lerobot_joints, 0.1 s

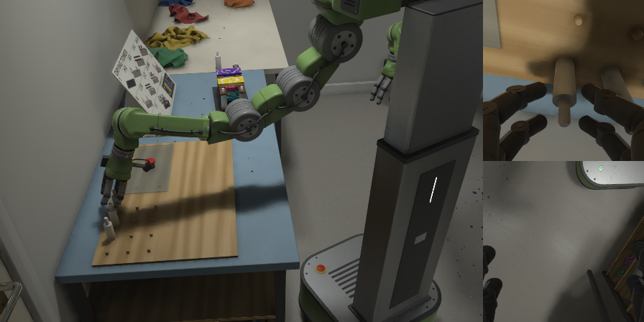R joints 24 -33 51 100 105 164 -9, 337 -310 23, 0 0 -100, 0 100 0, 126, tips 18 -74 147, 18 74 147, -18 74 147, -18 -74 147. L joints 76 37 17 53 150 98 60, 240 842 63, 10 39 -91, -97 25 0, 33, tips 19 24 147, 18 -24 147, -18 -24 147, -18 24 147. Torso joints 685. Base. Camera -830 936 887, 73 -35 -58, -47 -88 -5
{"right_j1.pos": 23.9, "right_j2.pos": -33.0, "right_j3.pos": 51.1, "right_j4.pos": 100.0, "right_j5.pos": 105.4, "right_j6.pos": 164.4, "right_j7.pos": -8.6, "right_grip.pos": 100, "right_thumb_x.pos": 18.4, "right_thumb_y.pos": -73.8, "right_thumb_z.pos": 146.7, "right_index_x.pos": 18.4, "right_index_y.pos": 73.6, "right_index_z.pos": 146.7, "right_middle_x.pos": -18.4, "right_middle_y.pos": 73.6, "right_middle_z.pos": 146.7, "right_ring_x.pos": -18.4, "right_ring_y.pos": -73.6, "right_ring_z.pos": 146.7, "left_j1.pos": 76.2, "left_j2.pos": 36.5, "left_j3.pos": 16.8, "left_j4.pos": 52.6, "left_j5.pos": 150.3, "left_j6.pos": 98.2, "left_j7.pos": 59.6, "left_grip.pos": 26, "left_thumb_x.pos": 18.6, "left_thumb_y.pos": 24.4, "left_thumb_z.pos": 147.0, "left_index_x.pos": 18.4, "left_index_y.pos": -24.3, "left_index_z.pos": 146.8, "left_middle_x.pos": -18.4, "left_middle_y.pos": -24.3, "left_middle_z.pos": 146.6, "left_ring_x.pos": -18.4, "left_ring_y.pos": 24.1, "left_ring_z.pos": 146.6, "t1.pos": 685.4, "forward.pos": 0.0, "left.pos": 0.0, "turn_left.pos": 0.0}

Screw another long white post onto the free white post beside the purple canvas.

{"right_j1.pos": 23.9, "right_j2.pos": -33.0, "right_j3.pos": 51.1, "right_j4.pos": 100.0, "right_j5.pos": 105.4, "right_j6.pos": 164.4, "right_j7.pos": -8.6, "right_grip.pos": 100, "right_thumb_x.pos": 18.4, "right_thumb_y.pos": -73.8, "right_thumb_z.pos": 146.7, "right_index_x.pos": 18.4, "right_index_y.pos": 73.6, "right_index_z.pos": 146.7, "right_middle_x.pos": -18.4, "right_middle_y.pos": 73.6, "right_middle_z.pos": 146.7, "right_ring_x.pos": -18.4, "right_ring_y.pos": -73.6, "right_ring_z.pos": 146.7, "left_j1.pos": 76.2, "left_j2.pos": 36.5, "left_j3.pos": 16.8, "left_j4.pos": 52.6, "left_j5.pos": 150.2, "left_j6.pos": 98.3, "left_j7.pos": 59.6, "left_grip.pos": 19, "left_thumb_x.pos": 18.6, "left_thumb_y.pos": 18.4, "left_thumb_z.pos": 147.0, "left_index_x.pos": 18.4, "left_index_y.pos": -18.3, "left_index_z.pos": 146.8, "left_middle_x.pos": -18.4, "left_middle_y.pos": -18.3, "left_middle_z.pos": 146.7, "left_ring_x.pos": -18.4, "left_ring_y.pos": 19.2, "left_ring_z.pos": 146.5, "t1.pos": 685.4, "forward.pos": -0.1, "left.pos": -0.1, "turn_left.pos": 0.0}
